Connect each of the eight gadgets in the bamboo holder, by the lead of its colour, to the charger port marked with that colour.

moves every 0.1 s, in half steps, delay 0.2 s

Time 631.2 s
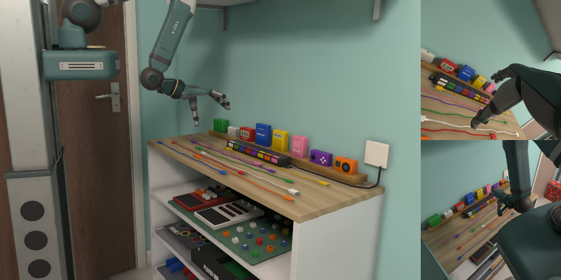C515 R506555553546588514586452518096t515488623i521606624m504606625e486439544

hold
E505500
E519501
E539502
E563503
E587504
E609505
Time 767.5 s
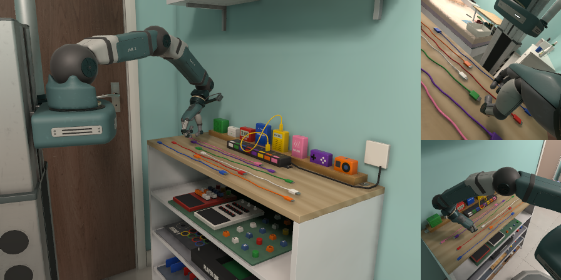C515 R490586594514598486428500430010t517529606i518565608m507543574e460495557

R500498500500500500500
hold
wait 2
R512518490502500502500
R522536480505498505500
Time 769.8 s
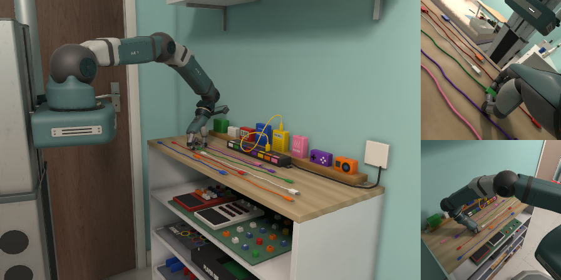C515 R494597590510599490429500429005t517532606i518561608m507543574e464500555

Rt500507497i501493497m500500497
Rm500500497
Rm500500497
R500498500m500500497
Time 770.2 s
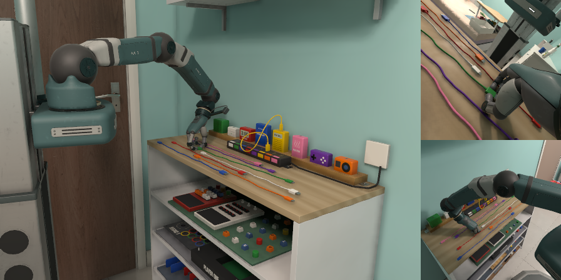C515 R494598590510599490429500429004t518533606i518560607m507543570e464500555

R500492500
R500486500t501506497m500500497
R500482500
R500482500
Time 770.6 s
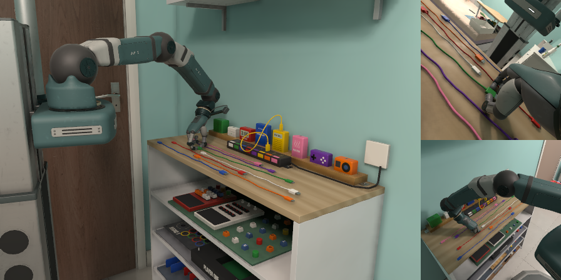C515 R494596590510599490429500429004t517533606i518560608m507543567e464499555

R500488500m500501498
hold
hold
R500454498
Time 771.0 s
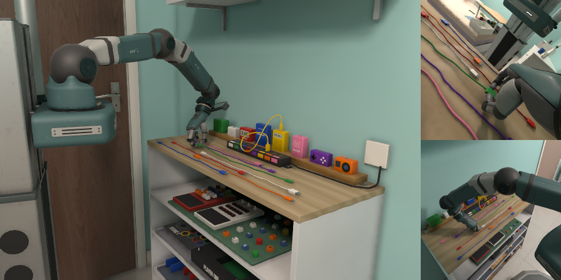C515 R494594590511599490429500429004t518533606i518560608m507544564e464497555

R500408498
R504392493501508494500
R509404485500516488500
R514430480501522484500
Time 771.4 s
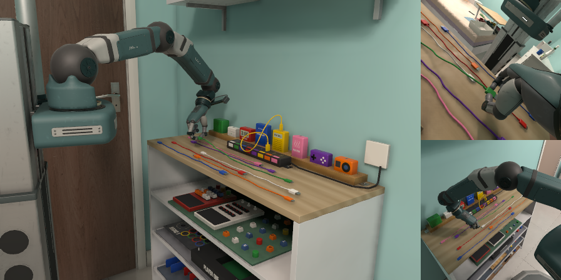C515 R494581590511599490429501430004t518533606i518560608m507544563e462485552

R517458475504526480500
R520478473504530478500
R520486473504532478500
R520492473504532478500
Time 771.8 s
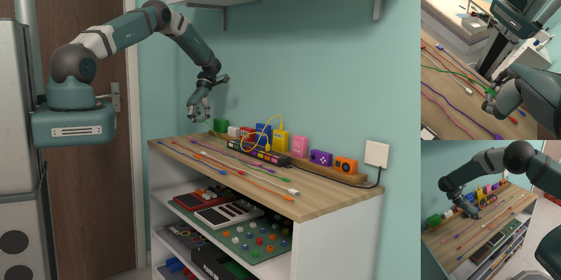C515 R498568585523597490419513443004t518533606i518560608m507544563e461472545

R518494473504532480500
R520496473504532480500
R519498475506532481500
R519498475506534481500
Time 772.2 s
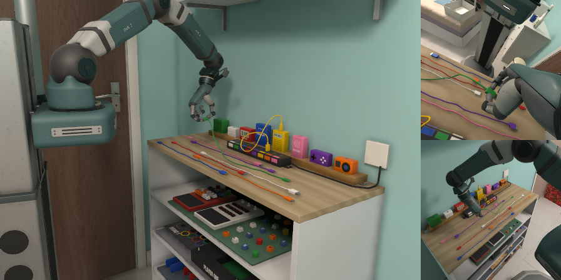C515 R503566579534593486411528465004t518533606i518560608m507544563e461465540

R520496473506534481500
R518498473505532483500
R519498475507534483500
R519498475507534483500
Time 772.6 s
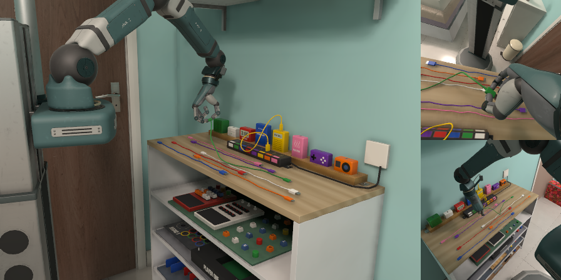C515 R507566574543588480410542489004t518533606i518560608m507544563e461459534

R519498475507534485500
R519496475507534485500
R517498475507534485500
R517498475509534487500
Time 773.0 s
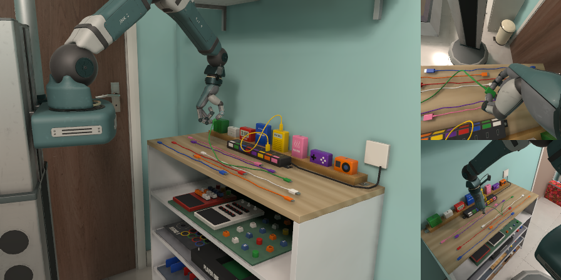C515 R511565568547584473416552514004t518533606i518560608m507544563e461455529

R517498475509534487500
R519498475509536487500
R519498475509536487500
R519498475509534487500
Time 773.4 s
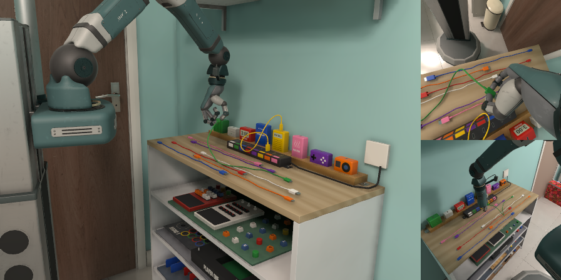C515 R515565562547581465428558538004t518533606i518560608m507544563e461451525

R519498475508534489500
R517498475510536490500
R517498475510536490500
R517498477510534490500
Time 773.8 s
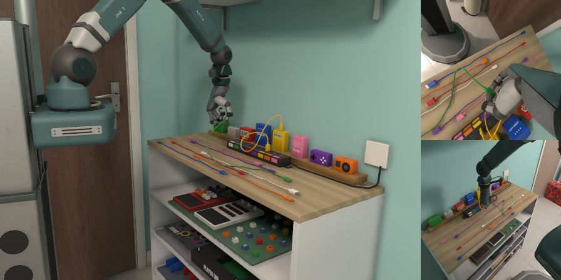C515 R519564557544580458446560559004t518533606i518560608m507544563e461449520

R519498475510536490500
R519498475512536490500
R517500475512536492500
R517498477512534492500
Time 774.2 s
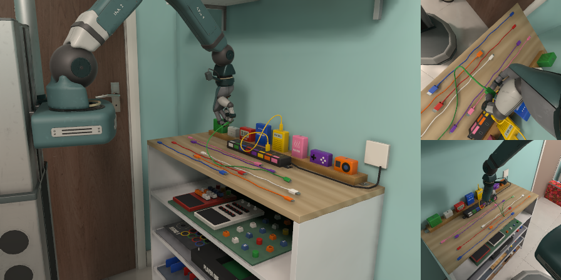C515 R523564551538580454469558575004t518533606i518560608m507544563e461447516

R519498475512534492500
R519498475512536492500
R517500475512536492500
R517500475514534492500
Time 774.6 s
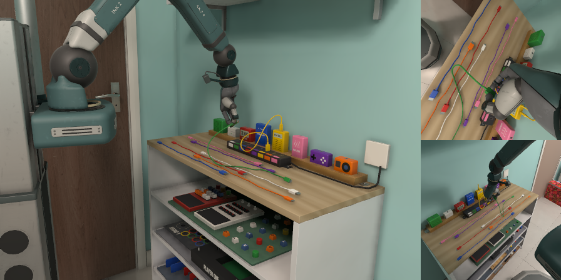C515 R527564546530582452494552585004t518533606i518560608m507544563e461445512

R517500475513534494500
R517498475513536494500
R517498475514534492500
R517500475516534493500
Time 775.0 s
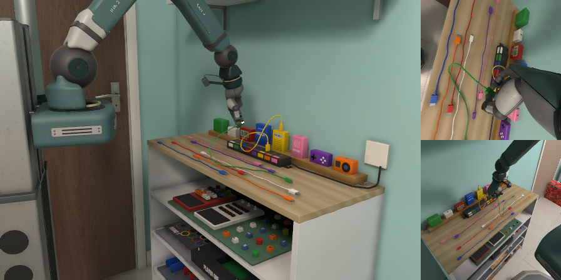C515 R530564541521586453520543588004t518533606i518560608m507544563e461444509

R519500475516534493500
R519500475515534495500
R519500475515534495500
R519500475518534493500
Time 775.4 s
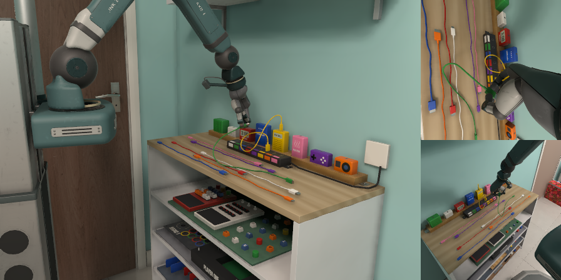C515 R533564536514590459544532584004t518533606i518560608m507544563e461443506

R521502476518534493500
R525502476518534493500
R527504477518532493500
R529506477518532493500
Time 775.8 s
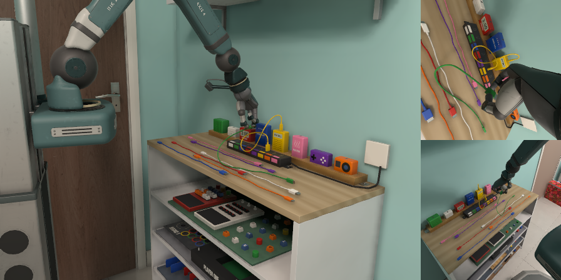C515 R538564531508594468566519573004t518533606i518560608m507544563e462443503

R532510480520532494500
R544516482520532494500
R557524489520530494500
R575534502513520494500
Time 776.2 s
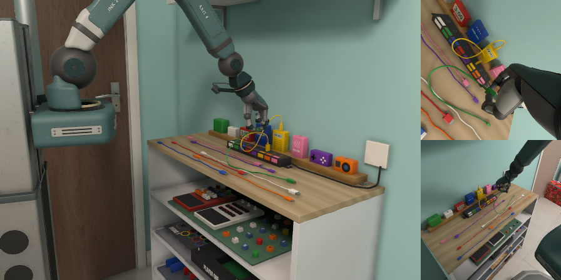C515 R544566528506598480582507557004t518533606i518560608m507544563e467445501

R582544516507508497500
R572552518
R554552515500500498500
R529546510
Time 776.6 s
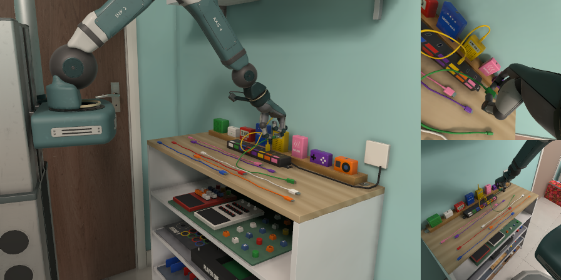C515 R560574529506599487589501546004t518533606i518560608m507544563e478457503

R511542504
R504538503
R500534500
R500522500
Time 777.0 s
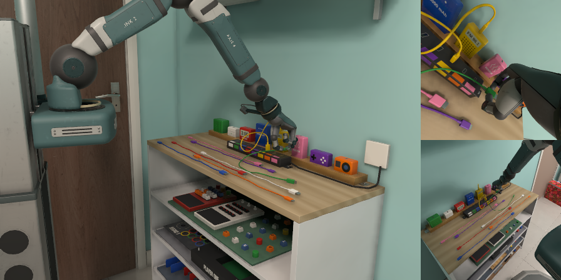C515 R566584531507599487589500546004t518533606i518560608m507544563e484465505

hold
hold
hold
hold
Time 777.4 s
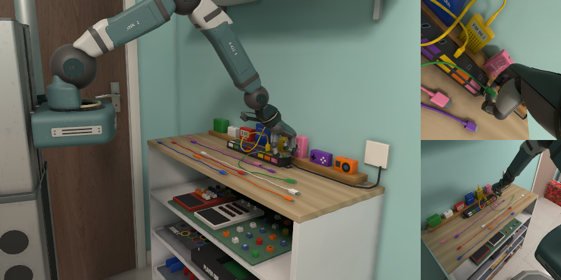C515 R566588531507599487589500546004t518533606i518560608m507544563e485467505

hold
R500506500
R500512500
R500510500
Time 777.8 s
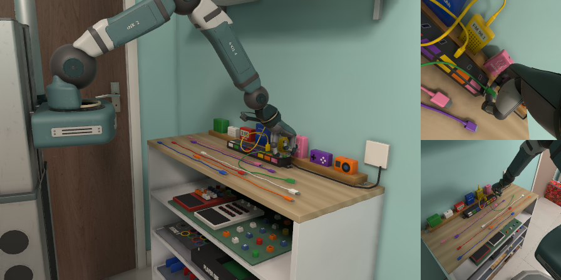C515 R566588531507599487589500546004t518533606i518560608m507544563e486467506

hold
hold
hold
R498504498t500505498m500501499
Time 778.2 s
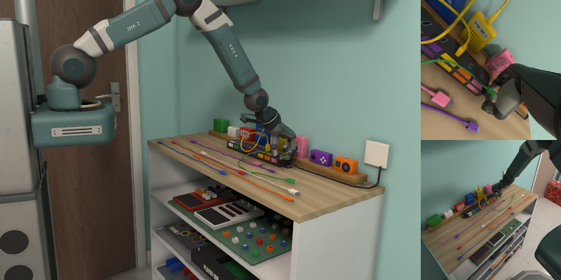C515 R566590531507599487589500546004t518533606i518560608m507544563e486468506

R498508498t499504499i501494497
R498510498t499503499
R500510498i501495498
R502510498
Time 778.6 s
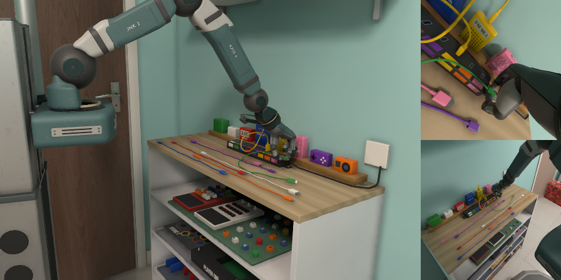C515 R565591531507599487589500546005t517533606i518560608m507545562e486468506

R500510498t501503499
R500510500m500500501
R500508502i501496498
hold
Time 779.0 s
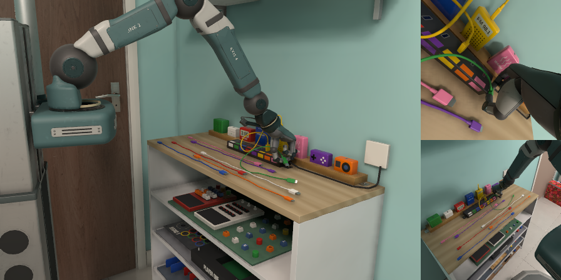C515 R566593531507599487589500546005t517533607i518560608m507545562e487470506

Rm500499501
hold
hold
hold
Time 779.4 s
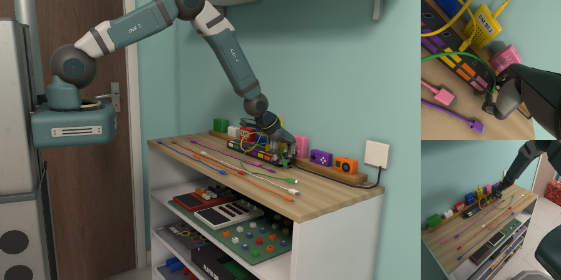C515 R566593531507599487589500546005t517533607i519560608m507545564e488470506

Rt501505497i501494497
R500498498t501506497i501493497
Rt501507497i501492496m500500499
R501496496
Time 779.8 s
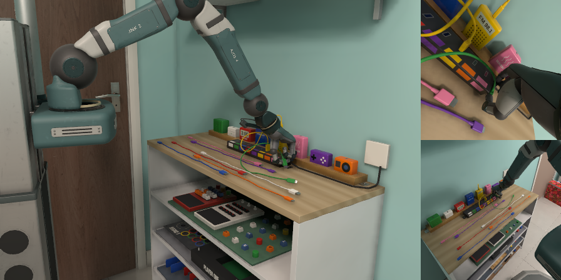C515 R566593531507599487589500546004t517533606i519560608m507544564e488470506

R501490496m500501499
R501480496
R500466498
R500452500
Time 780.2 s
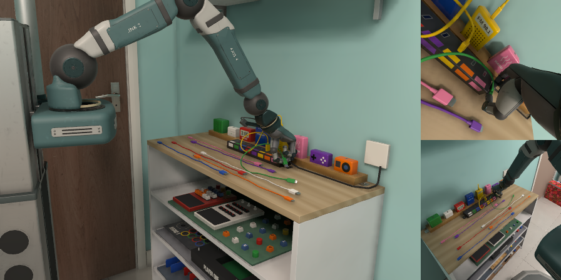C515 R566591531507599487589500546005t517533607i518559608m507545563e487469506

R496432501
R484418497
R454428487
R423448479
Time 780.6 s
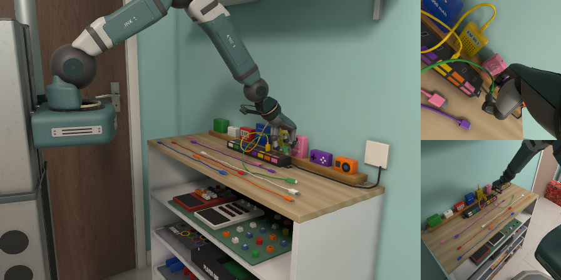C515 R564577530507599487589499546005t517533607i518559608m507545563e480459504

R405462485502500502500
R402472501504500503500
R408482531507498504500
R417490559509496504500
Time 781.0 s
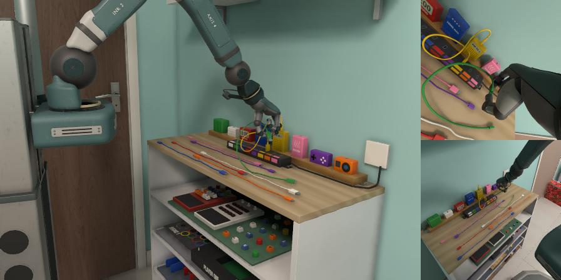C515 R546568528507599489589499546005t517533607i518559608m507545563e467446501

R427496580511496504500
R438500590513494507500
R443500595513494507500
R448500598513494507500
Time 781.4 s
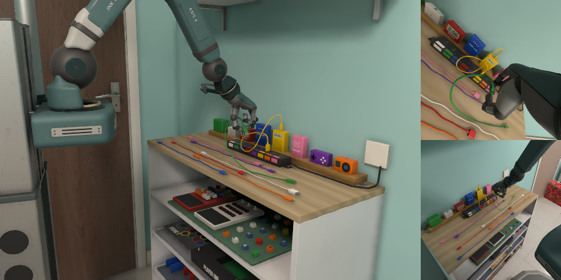C515 R530567543505600497587498549005t517533607i518559608m507545563e460442506

R464504601511494506500
R484506605511494506500
R516508603507494504500t502508496
R544512596
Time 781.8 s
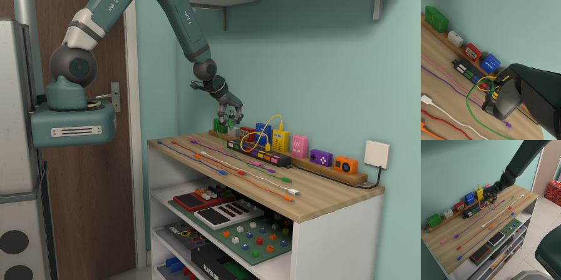C515 R523567564500600505585497553005t517533607i518559608m507545563e458444514

R561516585504498501500
R565520574502498500500
R549532550
R531546529
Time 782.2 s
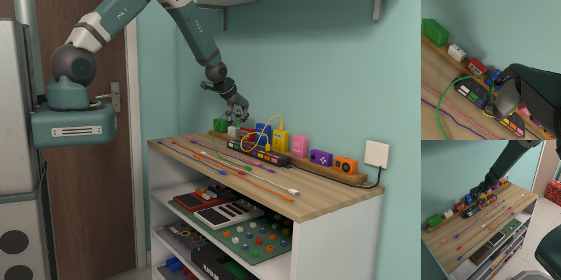C515 R534571582498600507584498555005t518533607i518559608m507545563e466454523

R514550511
R506546501
R500530498
hold
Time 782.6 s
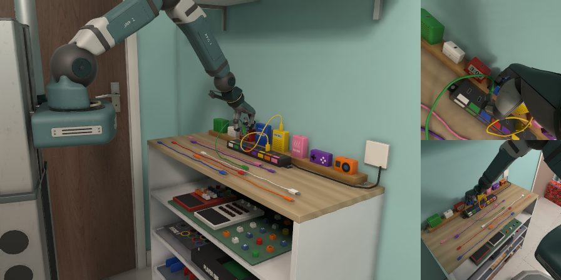C515 R538581586499600507584498555005t518533607i518559608m507545563e471463528

hold
hold
hold
R496506507500498500500
R493512513500496500500
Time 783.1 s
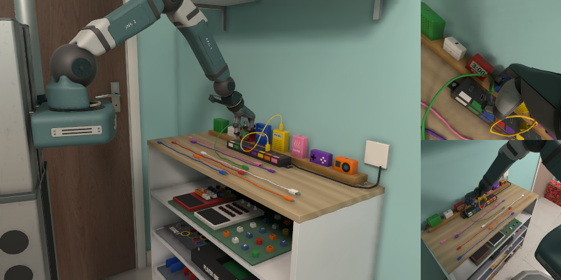C515 R538582586499600507584497555005t518533607i518559608m507545563e472464528

R493516513
R494514509500498500500
R495510505500498500500
R498508502
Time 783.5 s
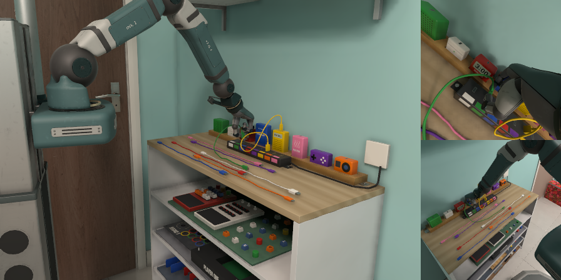C515 R537585588499600507583497556005t518533607i518559608m507545563e472466530

R500508500
R500508500
R500506498
R501504496
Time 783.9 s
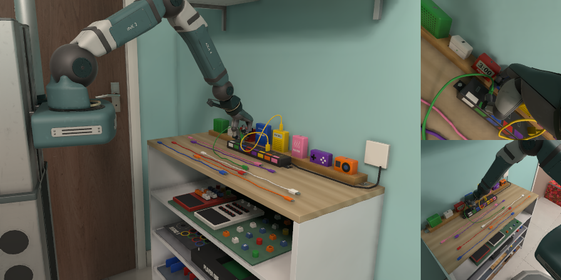C515 R537587589499600507582497557005t518533607i518559608m507545563e472467531

R503502494498500500500
R504504493
R504504493
R504502493
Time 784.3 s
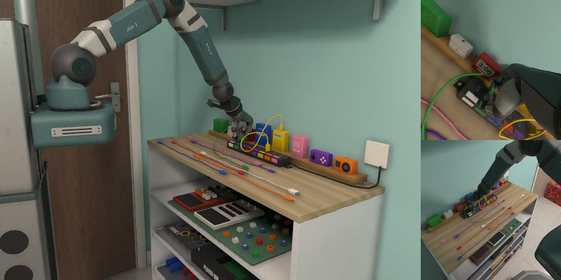C515 R537587589499600506582497557005t519532607i518559608m507545563e473467530

R504502493
R504502493
R504502493t498508496i501493497
R503502494498500500500
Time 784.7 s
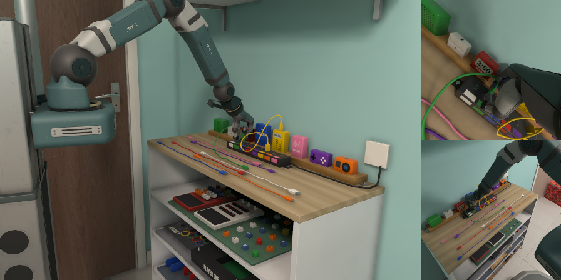C515 R538587587499600506582497557005t519532606i518559607m507545563e473467530

hold
hold
R500502498500500500500
hold
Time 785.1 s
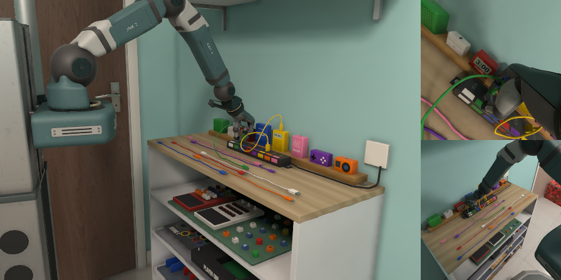C515 R538587587500600505582497557005t518533606i518559608m507545563e473467530

hold
Rt501514493i503487493m500499501
R500504498t503523486i505479486m500499502
Rt503527482i505475481m500500501
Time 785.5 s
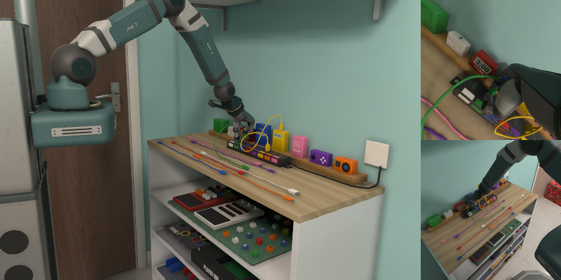C515 R538587587500600505582497557005t518533606i518559608m507545563e473467530

R498506500
R498510500m500500499
R500512500m500500499
R500514500
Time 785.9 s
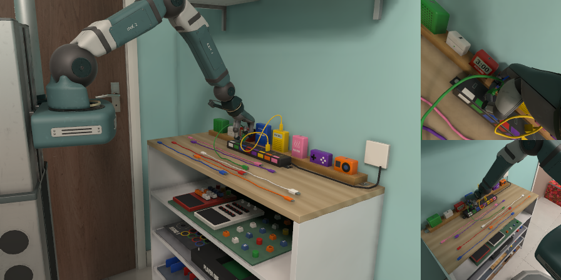C515 R538587587500600505582497557004t518533607i519559608m507545564e473467530

R500518500
R500520500
R500520500
R500524500
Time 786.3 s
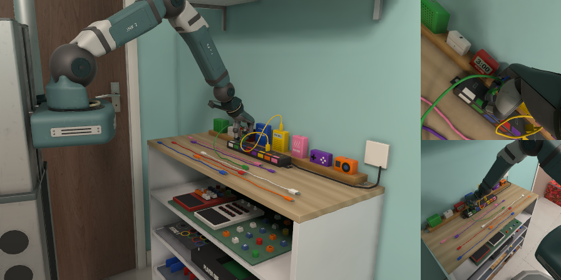C515 R538587587500600506582497557004t518533606i519560608m507545563e473468530

R500526500
R500522500
R500522500
R500524500
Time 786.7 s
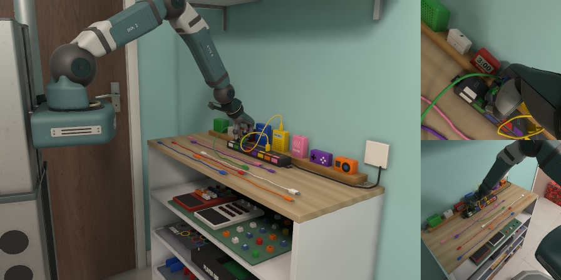C515 R538589587500600506582497557004t518533607i519560608m507545563e474468530

hold
hold
hold
hold
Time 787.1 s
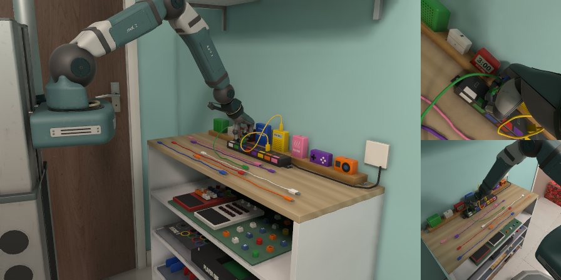C515 R538589587500600506582496557004t518533606i519560607m507545563e474469530

hold
hold
R500522500
R500512500
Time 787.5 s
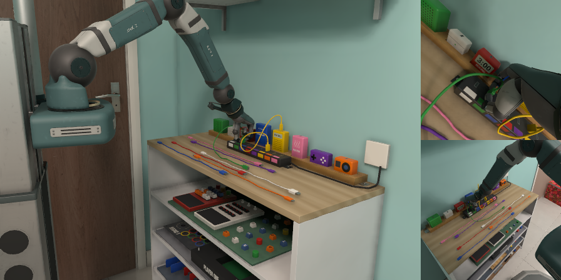C515 R538589587500600506582497557004t518533606i519560607m507545563e474469530

R500500500
R500498500
hold
hold
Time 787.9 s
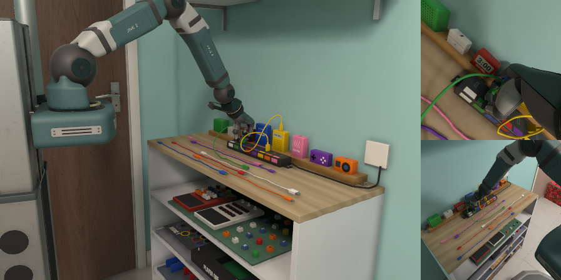C515 R538588587499600505582498557004t518533607i519559608m507545563e474468530

hold
R498500498t501515492i502486492
Rt500500499i500499500
Rt500497500i499502500
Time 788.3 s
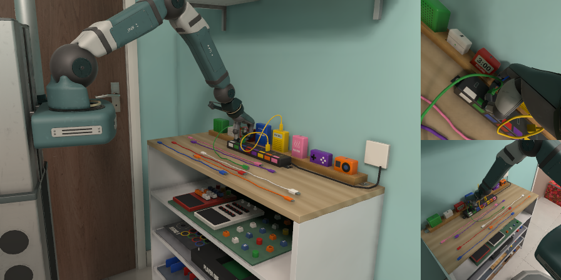C515 R538588587499600505582497557004t518533607i519559608m507545563e474468530

Rt499495501i494504500
Rt499497501
R498500500t499499500
Ri500501499m500500501
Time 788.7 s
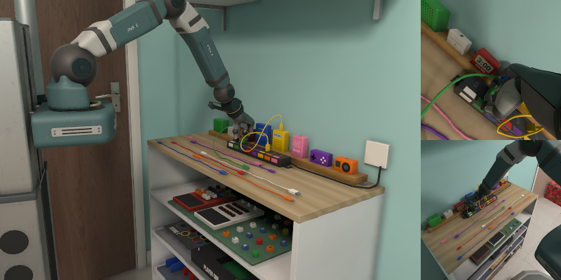C515 R538588586499600505582497557009t519530608i519562609m507545563e474468530

Rm500499504
hold
Rm500499504
R500496500t500501499m500500505
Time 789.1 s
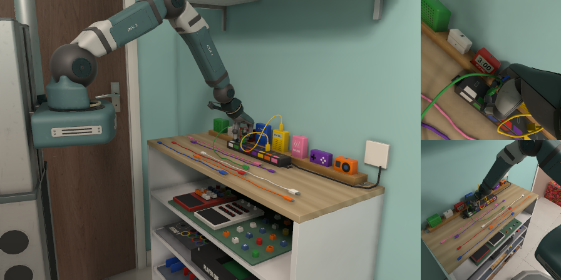C515 R538588586499600505582497557009t518530607i518563608m507544565e473468530

R500488500i499500500m500500505
R500482498m500500505
R501480496
R504482491
